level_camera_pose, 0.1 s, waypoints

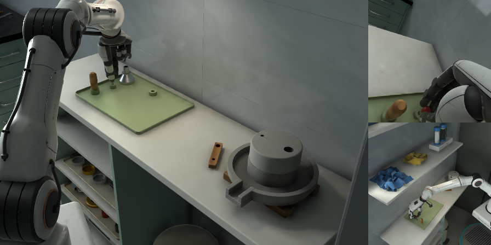R -259 668 1380, 1 100 -1, -8 1 100, 7, tips 21 51 176, 33 79 178, 8 80 178, -14 61 79, -31 59 72. Camera 728, 0 53 85, 100 0 0
R435667595501600499492501600007t500500500i500500500m500500500r500500500l500500500

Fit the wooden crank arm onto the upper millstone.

R435669595501600499492501600000t501511496i499493498m501496498r500499500l501500501
